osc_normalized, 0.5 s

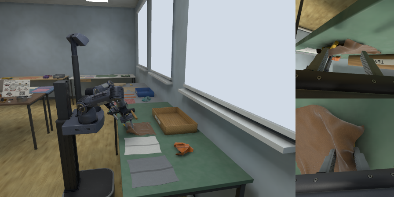R 410 -134 39, 30 0 -96, -96 -1 -30, 38. L 329 76 57, 53 -61 -58, 75 66 -1, 70. Base. Camera 312 -1622 688, 17 95 -25, 99 -17 0

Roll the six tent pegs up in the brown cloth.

[-0.039, -0.011, 0.168, -0.002, 0.003, 0.000, 0.04, 0.029, -0.086, 0.083, 0.252, 0.169, -0.191, 0.25, 0.000, 0.000, 0.000]
